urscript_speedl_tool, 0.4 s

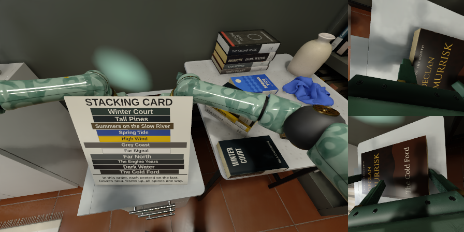R -35 458 407, -39 83 39, 91 29 30, 110. L -215 481 396, 14 96 26, 98 -17 11, 0. Base. Head 9 52. Camera 1188, 0 78 62, 100 0 0

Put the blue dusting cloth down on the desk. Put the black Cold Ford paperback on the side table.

speedl(in_tool([-0.011, 0.008, 0.019, 0.00, 0.00, 0.00]), a=5) # right
rq_move(6) # right
speedl(in_tool([-0.005, -0.003, 0.021, 0.00, 0.00, 0.00]), a=5) # left
rq_move(255) # left
set_base([0.000, 0.000, 0.000])
set_head([0.00, 0.00])
